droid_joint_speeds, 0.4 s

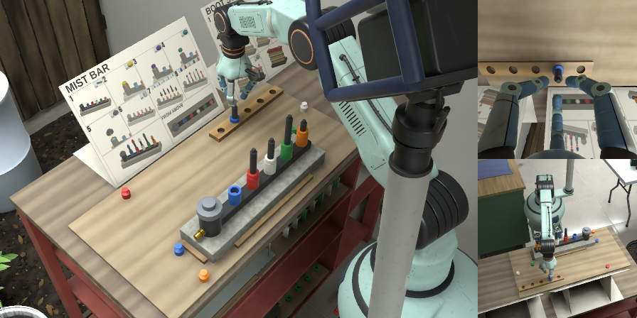R joints 15 47 64 1 63 -75, 603 -162 114, -2 0 -100, 50 86 -1, 32, tips 0 -24 147, 21 12 146, -21 12 147. Torso joints 291. Base. Camera -176 682 1082, 46 -51 -73, -74 -67 0

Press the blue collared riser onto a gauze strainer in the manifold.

[0.00, 0.03, 0.01, 0.01, -0.04, 0.00, 0.77, 0.000, 0.000, 0.000, 0.000, 0.000, 0.000, 0.000, 0.000, 0.000, 0.000, 0.000, 0.000, 0.000]
